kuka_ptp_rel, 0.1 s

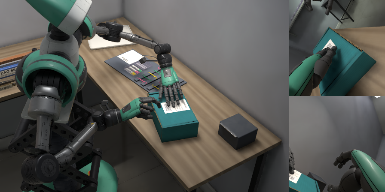R joints 1 61 -44 143 -73 -54 102, 422 -120 166, 88 19 -45, 44 7 89, 50, tips 15 14 124, 24 79 125, 6 79 125, -10 40 66, -22 39 60. L joints 55 50 -54 106 82 -61 -46, 496 112 66, 21 1 -98, -9 100 -1, 32, tips 56 -104 74, 27 -146 94, 5 -156 99, -18 -145 97, -40 -123 85. Torso joints 223. Base. Camera 400 -1275 1120, -1 80 -61, 100 2 0

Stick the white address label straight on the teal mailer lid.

R: PTP_REL {A1 -0.05, A2 0.06, A3 0.01, A4 0.07, A5 -0.05, A6 -0.05, A7 0.03}
R: GRIP(50.0)
L: PTP_REL {A1 -0.06, A2 0.11, A3 0.01, A4 0.12, A5 0.00, A6 0.06, A7 0.00}
L: GRIP(29.5)
SET_base({forward -0.3, left 0.2, turn_left 0.04})
